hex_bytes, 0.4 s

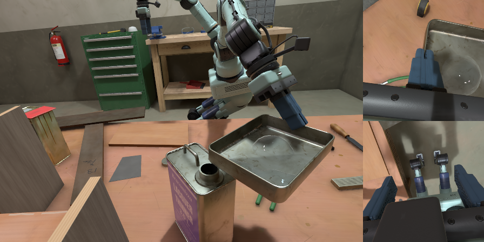R -207 34 1268, 0 100 0, 9 0 100, 94. L 231 210 372, 41 74 -53, -78 -1 -62, 2. Camera 520, -4 45 89, 100 8 0

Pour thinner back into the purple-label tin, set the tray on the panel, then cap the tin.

800800800800800800000800800800800800800FF9
